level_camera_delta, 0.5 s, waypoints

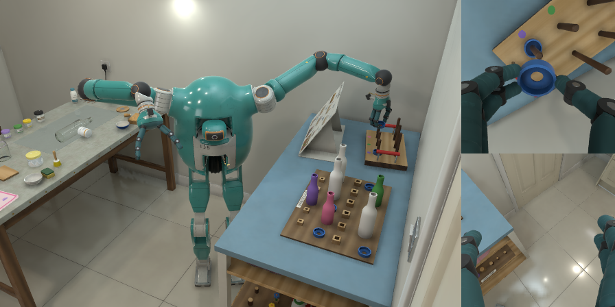R -258 689 1178, 31 65 -70, -91 0 -41, 126, tips 0 -75 146, 12 74 147, -12 74 147. L 692 830 1652, 17 98 12, 81 -21 54, 37, tips 0 27 145, 12 -27 147, -12 -26 146. Base. Camera 1037, -1 51 86, 100 1 0

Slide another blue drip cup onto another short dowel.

R500500500t500500500i500500500m500500500 L527504560487425489485t500494499i500504500m500504499 B499500500
